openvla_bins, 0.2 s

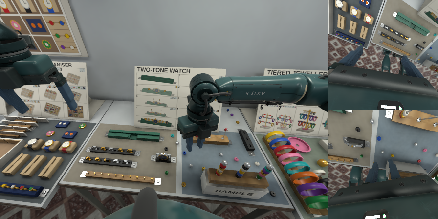R 102 121 430, 4 82 57, 95 -21 24, 29. L -300 -8 328, 0 76 65, 99 -7 9, 110. Base. Camera 493, 0 -77 -64

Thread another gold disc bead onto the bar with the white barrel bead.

118 144 111 135 89 99 68 128 128 128 128 128 128 255 128 128 128
